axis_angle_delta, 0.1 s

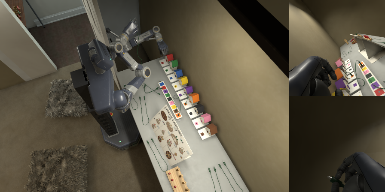R 345 227 729, 46 80 -39, 74 -10 67, 1, tips 19 34 107, 19 56 108, 6 45 63, -10 43 56, -22 42 51. L 580 188 291, 0 -50 -87, -1 86 -50, 12, tips 18 -28 106, 18 -65 107, 7 -44 75, -10 -41 66, -21 -39 59. Base. Camera 79 -742 1607, 14 43 -89, 93 -37 -3

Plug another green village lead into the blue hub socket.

right position: 0.0 0.0 -0.8; gripper: 0.0; thumb: 0.0 0.6 -0.3; index: 0.1 -0.5 -0.3; middle: 0.0 0.0 0.0; ring: 0.0 0.0 0.0; little: 0.0 0.0 0.0
left position: -0.1 0.0 -0.8; gripper: 1.2; thumb: 0.0 0.1 0.0; index: 0.0 0.0 0.0; middle: 0.0 0.0 -0.1; ring: 0.0 0.0 0.0; little: 0.0 0.0 0.0
base: 0.0 0.0 0.0
